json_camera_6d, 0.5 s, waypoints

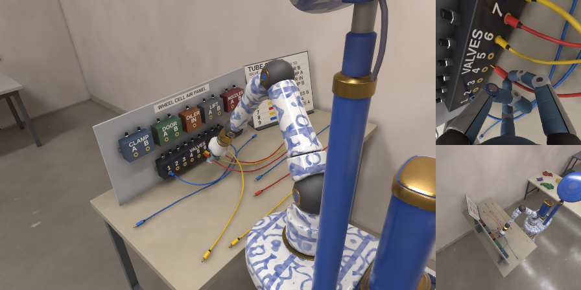R -33 55 1337, -37 48 80, 59 78 -19, 15, tips 0 28 100, 11 2 144, -7 1 143. Base. Camera 814, -9 -85 -51
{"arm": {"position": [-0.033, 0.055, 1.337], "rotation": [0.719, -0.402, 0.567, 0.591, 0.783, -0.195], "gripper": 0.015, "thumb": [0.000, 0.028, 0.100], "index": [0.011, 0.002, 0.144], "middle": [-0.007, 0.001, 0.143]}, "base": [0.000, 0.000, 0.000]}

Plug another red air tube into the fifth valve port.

{"arm": {"position": [-0.046, 0.065, 1.357], "rotation": [0.758, -0.389, 0.524, 0.596, 0.740, -0.312], "gripper": 0.000, "thumb": [0.000, 0.028, 0.101], "index": [-0.003, 0.001, 0.137], "middle": [0.007, -0.001, 0.135]}, "base": [0.000, 0.000, 0.000]}
